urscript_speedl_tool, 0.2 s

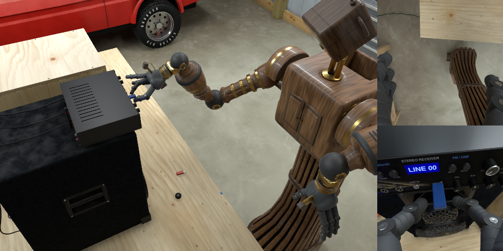R -230 848 1095, -81 50 -31, -38 -3 92, 35, tips 0 -28 145, 23 103 129, 0 25 147, -23 103 129. L 384 916 565, 0 100 0, -46 0 89, 126, tips 0 76 145, 23 -74 147, 0 -74 147, -23 -74 147. Camera 2270, 0 68 73, 100 1 0

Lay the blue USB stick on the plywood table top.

speedl(in_tool([0.000, 0.000, 0.000, 0.00, 0.00, 0.00]), a=5) # right
rq_move(233) # right
set_thumb([0.000, 0.049, 0.000]) # right
set_index([0.000, 0.000, 0.000]) # right
set_middle([0.000, -0.055, 0.000]) # right
set_ring([0.000, 0.000, 0.000]) # right
speedl(in_tool([0.000, 0.000, 0.000, 0.00, 0.00, 0.00]), a=5) # left
rq_move(0) # left
set_thumb([0.000, 0.000, 0.000]) # left
set_index([0.000, 0.000, 0.000]) # left
set_middle([0.000, 0.000, 0.000]) # left
set_ring([0.000, 0.000, 0.000]) # left
